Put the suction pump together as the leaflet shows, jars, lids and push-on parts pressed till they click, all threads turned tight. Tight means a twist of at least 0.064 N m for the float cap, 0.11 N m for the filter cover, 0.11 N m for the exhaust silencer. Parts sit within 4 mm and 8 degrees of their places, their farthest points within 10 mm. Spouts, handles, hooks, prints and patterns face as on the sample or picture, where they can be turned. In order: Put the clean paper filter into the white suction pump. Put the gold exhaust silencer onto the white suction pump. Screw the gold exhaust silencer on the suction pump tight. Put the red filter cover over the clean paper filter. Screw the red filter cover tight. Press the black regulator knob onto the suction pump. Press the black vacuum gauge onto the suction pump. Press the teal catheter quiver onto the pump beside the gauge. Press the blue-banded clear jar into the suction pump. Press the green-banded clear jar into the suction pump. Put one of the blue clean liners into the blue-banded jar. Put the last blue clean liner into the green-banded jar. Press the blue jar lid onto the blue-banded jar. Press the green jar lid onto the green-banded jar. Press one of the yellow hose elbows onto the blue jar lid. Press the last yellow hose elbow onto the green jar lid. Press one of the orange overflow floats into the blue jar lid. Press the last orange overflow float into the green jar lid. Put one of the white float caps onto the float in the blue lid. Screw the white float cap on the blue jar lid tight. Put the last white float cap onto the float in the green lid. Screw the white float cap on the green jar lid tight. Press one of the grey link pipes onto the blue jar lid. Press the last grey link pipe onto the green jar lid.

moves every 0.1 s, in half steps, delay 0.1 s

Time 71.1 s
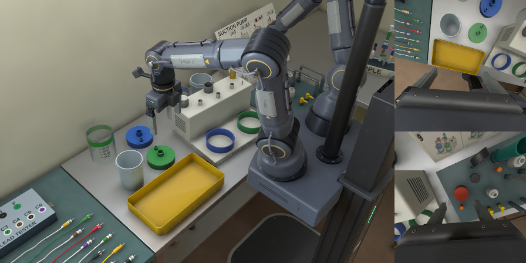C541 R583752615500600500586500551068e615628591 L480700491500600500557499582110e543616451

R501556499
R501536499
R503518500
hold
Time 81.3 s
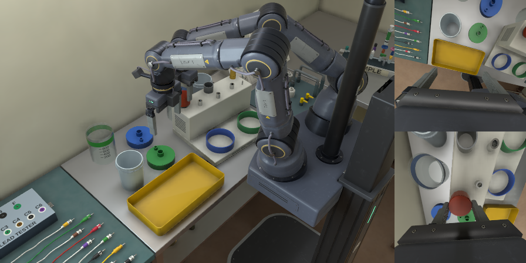C541 R491731564500600500566500425054e564648551 L480700491500600500557499582110e543616451

R503500500500562500500
hold
hold
hold
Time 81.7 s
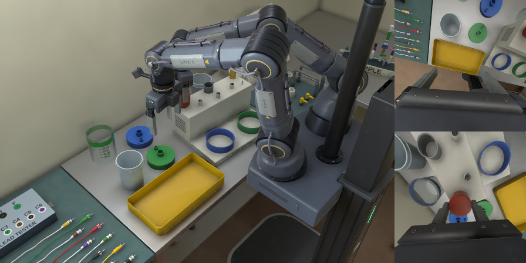C541 R491731565500600500534500406054e564648550 L480700491500600500557499582110e543616451

R503500500500500500510
hold
hold
hold
R503498500500476500500
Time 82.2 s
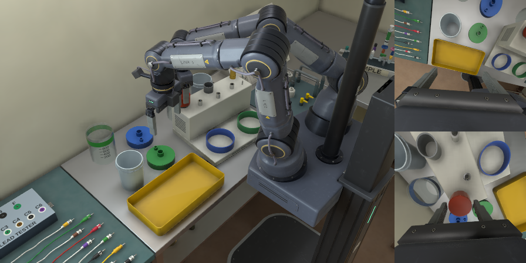C541 R491732564501600500534500406064e564648550 L480700491500600500557499582110e543616451

R504496501500434500500
R504496501501406501500
R504498501499398501500
R503498500500396500500
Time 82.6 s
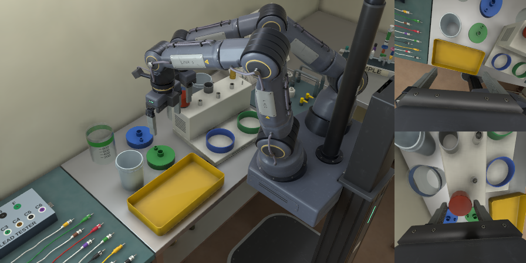C541 R491731564500600500576500435064e565647553 L480700491500600500557499582110e543616451

R501498501500396500500
R503498500500396500500
R503498500499396501500
R503498500500398500500
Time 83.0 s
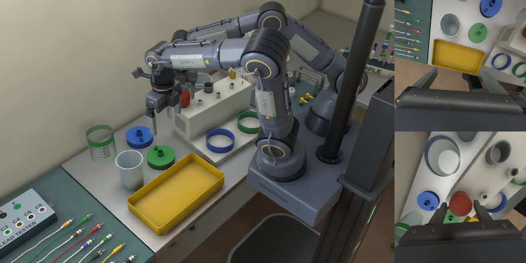C541 R491731564500600500600500508064e565648558 L480700491500600500557499582110e543616451

R503498500500398500500
R503500500500396500500
R504498501500398500500
R504498501500396500500
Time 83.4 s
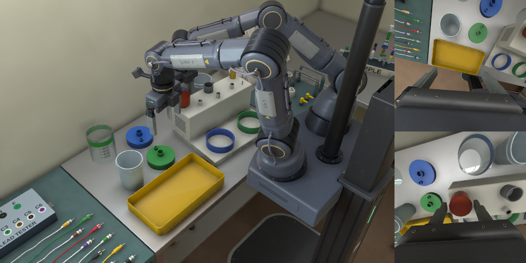C541 R491732565500600500566500575064e566649563 L480700491500600500557499582110e543616451

R503498500500394500500
R503500500500398500500
R503500500500396500500
R503498500500396500500
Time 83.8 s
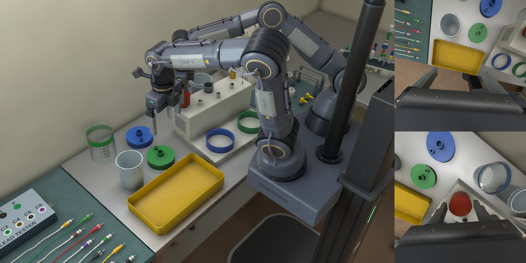C541 R491731565500600500494500600064e566650568 L480700491500600500557499582110e543616451

R503498500500396500500
R503498500500396500500
R503498500500394500500
R503498500500396500500
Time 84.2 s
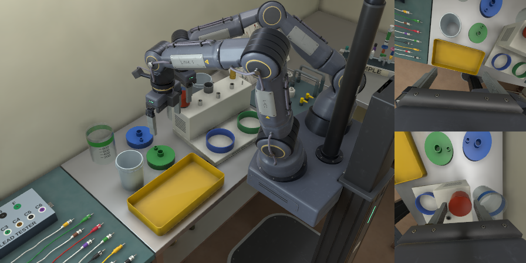C541 R491731564500600500425500566064e567652572 L480700491500600500557499582110e543616451

R503498500500396500500
R503498500499398501500
R503500500499396501500
R503500500500398500500
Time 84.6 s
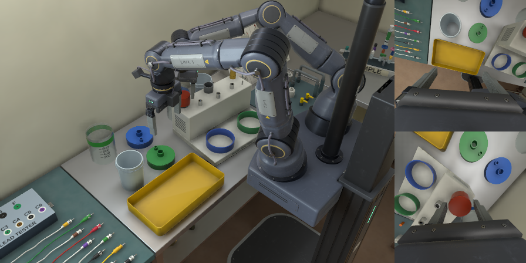C541 R491731565500600500400500494064e567654575 L480700491500600500557499582110e543616451

R503498500500398500500
R503498500500398500500e500518518
R504498501500396500500
R504498501500420500500
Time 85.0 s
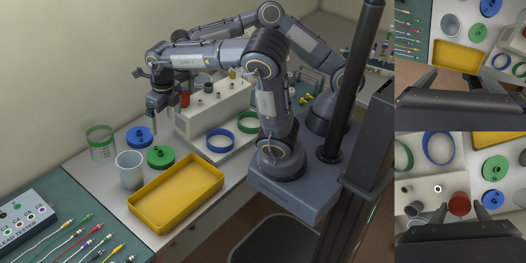C541 R491731565500600500433500426064e567658579 L480700491500600500557499582110e543616451

R503498500500460500500
hold
hold
R503500500500500503497
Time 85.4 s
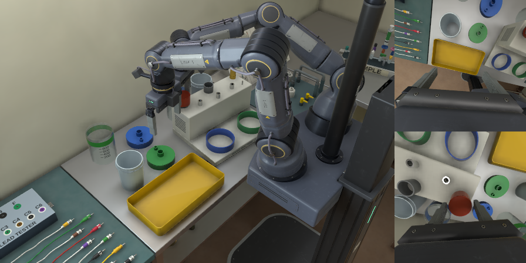C541 R491731565501600500455500410064e567658579 L480700491500600500557499582110e543616451

hold
hold
hold
R503496500500502500497
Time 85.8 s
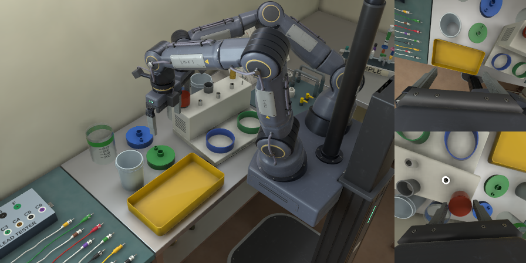C541 R491732565500600500456500410061e567658580 L480700491500600500557499582110e543616451

hold
R503498500500500500497
hold
R503498500500500500497
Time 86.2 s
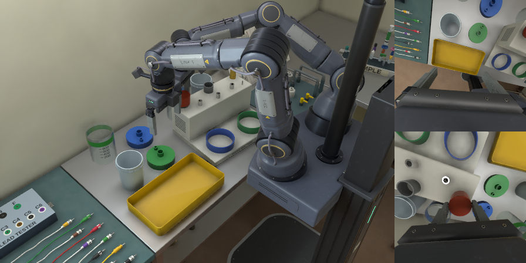C541 R491731565500600500455500411055e567658580 L480700491500600500557499582110e543616451

R503498500
hold
hold
R503498500500524500500
R503500500500568500500
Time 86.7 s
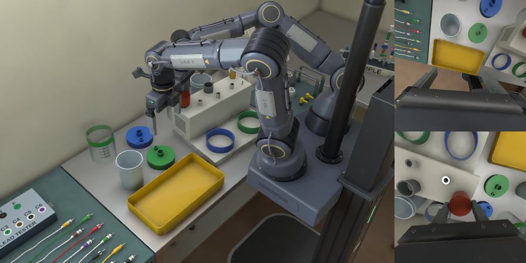C541 R491731565500600500453500412054e567658579 L480700491500600500557499582110e543616451

R503500500500598500500
R503500500500606500500
R503500500500608500500
R501500499500610500500
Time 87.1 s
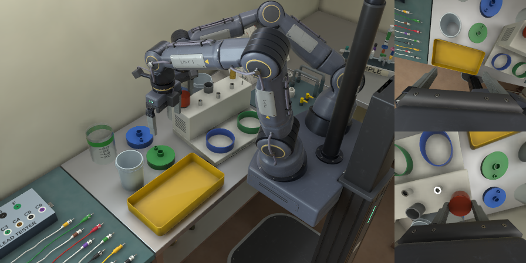C541 R491732565500600500407500463054e567655576 L480700491500600500557499582110e543616451

R501500499500610500500
R501500499500608500500
R501500499500610500500
R501500499500608500500
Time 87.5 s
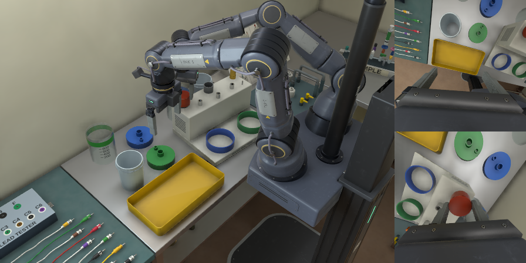C541 R491732565500600500410500543054e567652572 L480700491500600500557499582110e543616451

R501500499500610500500e498496487
R501500499500608500500
R501500499500608500500
R501500499500610500500
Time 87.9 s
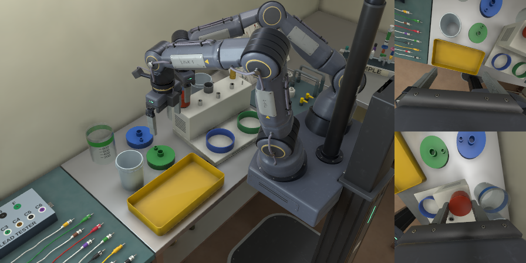C541 R491732565500600500469500595054e566651568 L480700491500600500557499582110e543616451

R501500499501610501500
R500500500501608501500
R500500500500608500500
R500500500500610500500
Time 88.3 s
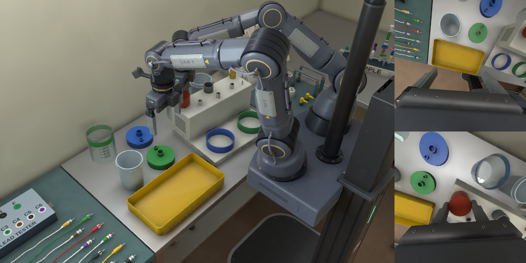C541 R491732565501600500549500587054e566649563 L480700491500600500557499582110e543616451

R500500500501608501500
R501500501501610501500
R501500501501610501500
R501500501501608501500
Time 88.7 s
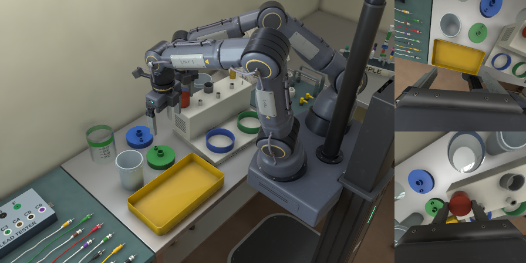C541 R491732565500600500597500523054e565648558 L480700491500600500557499582110e543616451

R503500500500608500500
R503500500500608500500
R503500500501608501500
R503500500501608501500
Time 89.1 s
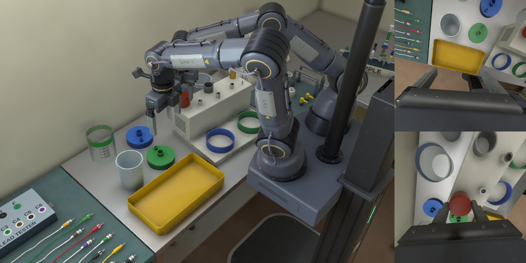C541 R491732565500600500584500445054e564648553 L480700491500600500557499582110e543616451

R503500500500608500500
R503500500500608500500
R503500500501584501500
R503500500501540501500
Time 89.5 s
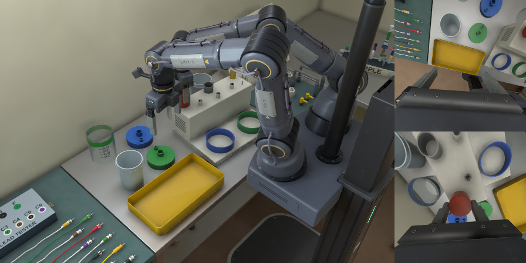C541 R491732565500600500519500402054e564648548 L480700491500600500557499582110e543616451

hold
hold
R503500500500498500510
hold
hold
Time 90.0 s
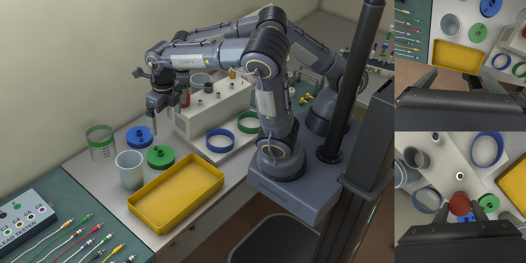C541 R491732565500600500509500400054e564648548 L480700491500600500557499582110e543616451

hold
R503498500500492500500
R503496500500456500500
R501496501500414500500
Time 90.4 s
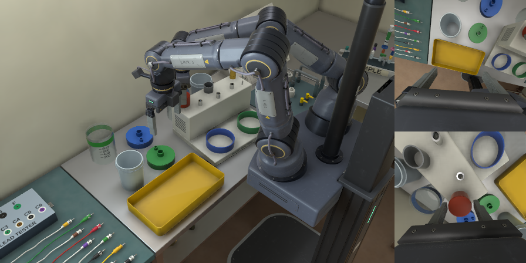C541 R491733564500600500516500401064e564648548 L480700491500600500557499582110e543616451

R503496503500394500500
R504498501500392500500
R504498498500390500500
R503498500500394500500
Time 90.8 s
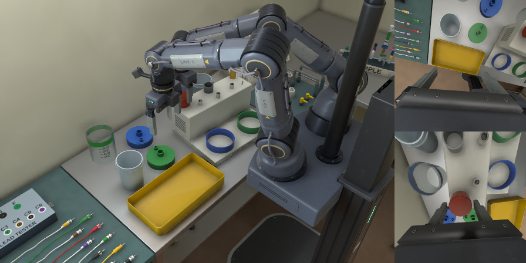C541 R491732565501600500581500441064e564648553 L480700491500600500557499582110e543616451

R503498500499394501500
R503498500499394501500
R503498500500392500500
R503498500500392500500
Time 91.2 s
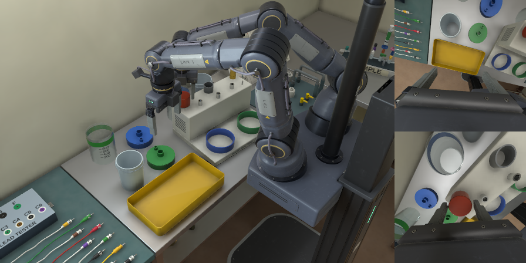C541 R491732565500600500599500517064e565648559 L480700491500600500557499582110e543616451

R503500500500392500500
R503500500500394500500
R503498500500392500500
R503498500500390500500
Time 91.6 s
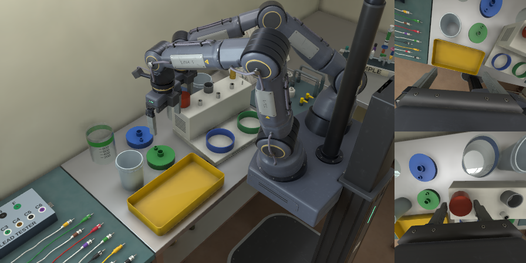C541 R491732565500600500555500583064e566649564 L480700491500600500557499582110e543616451

R504498501500392500500
R503498500500392500500
R503498500500392500500
R503500500500390500500
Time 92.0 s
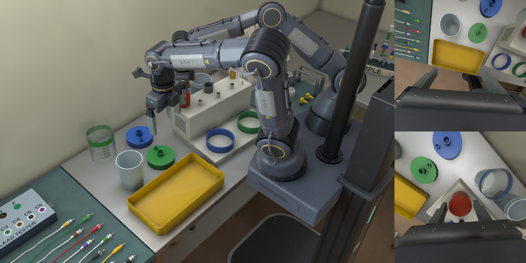C541 R491732565500600500478500597064e566651568 L480700491500600500557499582110e543616451

R503500500500390500500e501516525
R503498500500392500500
R501498501499394501500
R503498500499392501500
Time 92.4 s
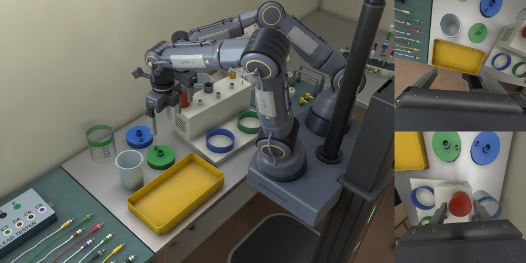C541 R491732565500600500414500550064e566654573 L480700491500600500557499582110e543616451

R504498501500392500500
R503498500501390501500
R503500500501394501500
R504500498500392500500
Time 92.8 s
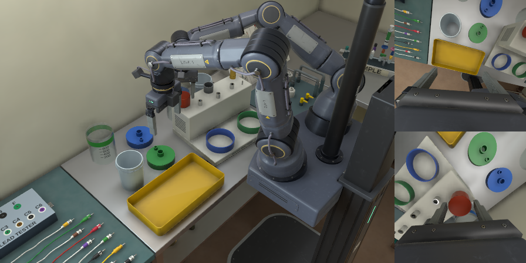C541 R491732565500600500404500471064e567656577 L480700491500600500557499582110e543616451

R503498500500392500500
R501498501500402500500
R503498500500438500500
R503498500500476500500
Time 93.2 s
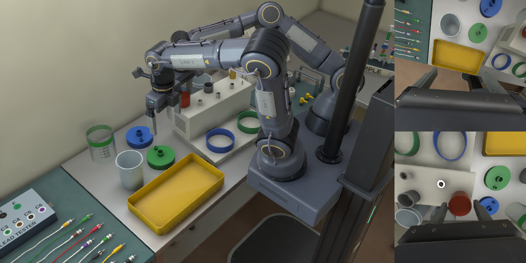C541 R491732565500600500449500414064e567658579 L480700491500600500557499582110e543616451

hold
R503498500500500500497
hold
hold
hold
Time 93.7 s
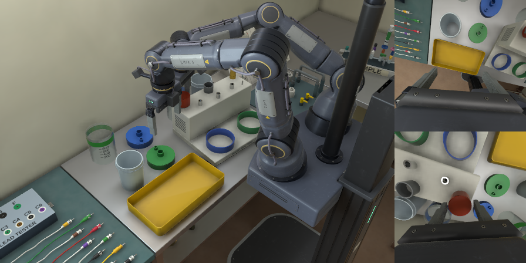C541 R491732565500600500453500412062e566658579 L480700491500600500557499582110e543616451

R504500501499502501497
hold
R503498500500500500497
hold
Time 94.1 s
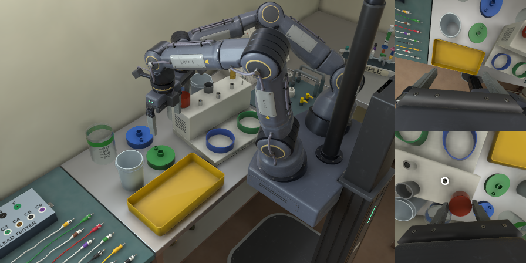C541 R491733565500600500452500412055e567658579 L480700491500600500557499582110e543616451

R503498500500500500497
hold
R503498500500508500500
R503498500500544500500
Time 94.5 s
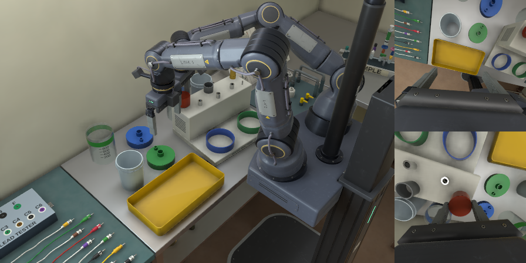C541 R491732565500600500451500413054e567658579 L480700491500600500557499582110e543616451

R503498500500586500500
R503498500500606500500
R503500500500610500500e499492489
R503500500500608500500
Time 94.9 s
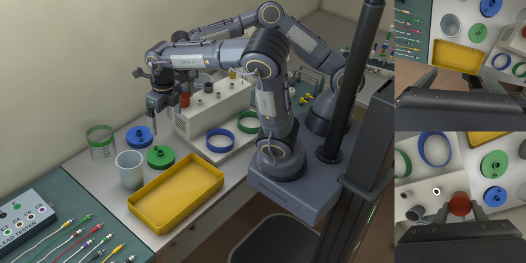C541 R491733565500600500406500467054e567656577 L480700491500600500557499582110e543616451

R501500499500610500500
R501500499500608500500
R501500499500606500500
R501500499500610500500
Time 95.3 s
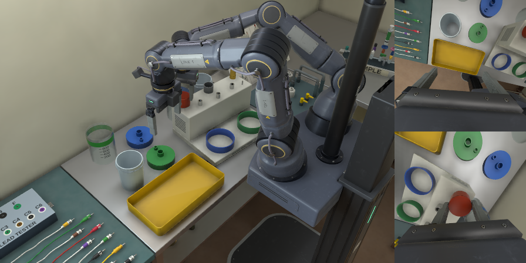C541 R491733565500600500411500546054e567653573 L480700491500600500557499582110e543616451

R501500499500608500500
R501500499500608500500
R501500499500610500500
R501500499500608500500
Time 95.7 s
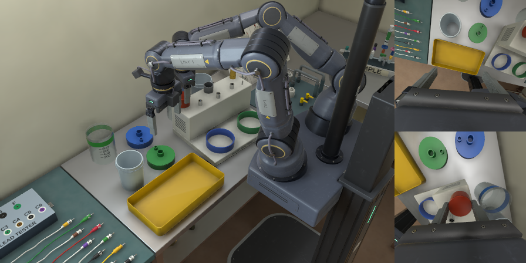C541 R491733565500600500473500596054e566651568 L480700491500600500557499582110e543616451

R500500500500608500500
R500500500500612500500e496498483
R500500500500610500500
R500500500500610500500
